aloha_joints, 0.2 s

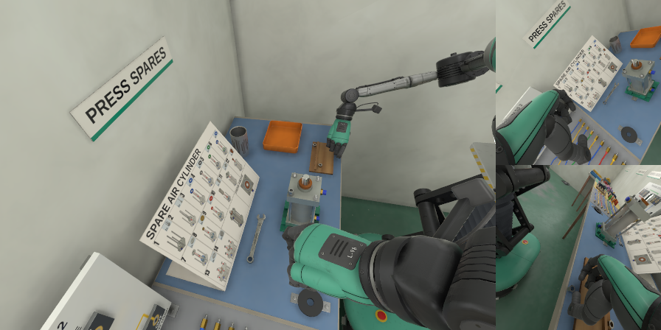R joints 3 52 -19 95 86 -68 -76, 362 -274 21, -1 0 -100, 15 99 0, 12, tips 17 28 106, 18 66 108, 6 43 74, -10 40 66, -22 40 58. L joints 46 87 -30 117 91 -67 6, 439 322 362, 1 0 -100, -91 42 -1, 32, tips 16 -15 108, 16 -79 108, 6 -43 74, -10 -40 66, -21 -39 59. Torso joints 359. Base. Camera 475 452 729, 25 -63 -74, -96 -26 -10
[0.796, 1.516, -0.518, 2.051, 1.585, -1.161, 0.098, 0.33, 0.016, -0.015, 0.108, 0.016, -0.079, 0.108, 0.006, -0.043, 0.074, -0.010, -0.040, 0.066, -0.021, -0.039, 0.059, 0.045, 0.904, -0.323, 1.663, 1.506, -1.183, -1.329, 0.13, 0.017, 0.028, 0.106, 0.018, 0.066, 0.108, 0.006, 0.043, 0.074, -0.010, 0.040, 0.066, -0.022, 0.040, 0.058, 0.359, 0.000, 0.000, 0.000]

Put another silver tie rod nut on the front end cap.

[0.796, 1.516, -0.518, 2.051, 1.585, -1.161, 0.098, 0.33, 0.016, -0.014, 0.108, 0.016, -0.079, 0.108, 0.006, -0.043, 0.074, -0.010, -0.040, 0.066, -0.021, -0.039, 0.060, 0.044, 0.903, -0.323, 1.664, 1.506, -1.183, -1.331, 0.13, 0.017, 0.027, 0.106, 0.018, 0.065, 0.108, 0.006, 0.043, 0.074, -0.010, 0.040, 0.065, -0.021, 0.039, 0.059, 0.359, 0.000, 0.000, 0.000]
